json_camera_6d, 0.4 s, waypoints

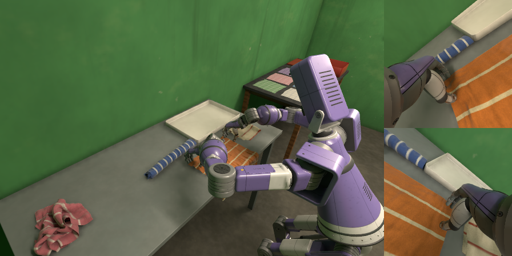R 231 60 1400, -4 83 55, -76 -39 53, 47, tips 15 16 124, 21 78 125, 4 78 125, -13 79 122. L 22 182 1220, -5 83 56, 76 39 -52, 49, tips 15 -14 124, 21 -78 125, 4 -78 125, -13 -79 122. Base. Camera 1702, 5 -83 -56
{"right": {"position": [0.231, 0.060, 1.400], "rotation": [-0.652, 0.395, -0.647, -0.757, -0.389, 0.525], "gripper": 0.047, "thumb": [0.015, 0.016, 0.124], "index": [0.021, 0.078, 0.125], "middle": [0.004, 0.078, 0.125], "ring": [-0.013, 0.079, 0.122]}, "left": {"position": [0.022, 0.182, 1.220], "rotation": [0.651, -0.400, 0.645, 0.757, 0.394, -0.521], "gripper": 0.049, "thumb": [0.015, -0.014, 0.124], "index": [0.021, -0.078, 0.125], "middle": [0.004, -0.078, 0.125], "ring": [-0.013, -0.079, 0.122]}, "base": [0.000, 0.000, 0.000]}

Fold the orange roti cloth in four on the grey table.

{"right": {"position": [0.255, 0.067, 1.383], "rotation": [-0.652, 0.395, -0.647, -0.757, -0.389, 0.526], "gripper": 0.055, "thumb": [0.015, 0.013, 0.124], "index": [0.021, 0.081, 0.125], "middle": [0.004, 0.081, 0.125], "ring": [-0.013, 0.081, 0.122]}, "left": {"position": [0.049, 0.186, 1.193], "rotation": [0.651, -0.400, 0.645, 0.758, 0.392, -0.521], "gripper": 0.056, "thumb": [0.015, -0.012, 0.124], "index": [0.021, -0.081, 0.125], "middle": [0.004, -0.081, 0.125], "ring": [-0.013, -0.082, 0.122]}, "base": [0.000, 0.000, 0.000]}
